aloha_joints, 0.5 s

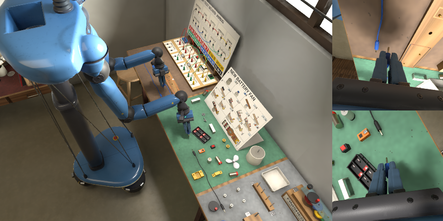R joints 3 8 93 -30 -96 -77, 491 -350 68, 3 -49 -87, -93 31 -21, 10. L joints -11 9 95 22 -99 -73, 489 54 79, 1 -38 -92, 100 2 0, 10. Torso joints 729. Base. Camera 59 -1056 1339, 23 56 -80, 93 -38 0
[-0.187, 0.165, 1.667, 0.388, -1.730, -1.278, 0.11, 0.060, 0.135, 1.631, -0.517, -1.679, -1.341, 0.11, 0.729, 0.000, 0.000, 0.000]

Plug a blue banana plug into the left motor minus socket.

[-0.208, 0.042, 1.905, 0.366, -1.607, -0.865, 0.00, 0.266, 0.086, 1.905, -0.085, -1.738, -1.134, 0.00, 0.729, 0.000, 0.000, 0.000]
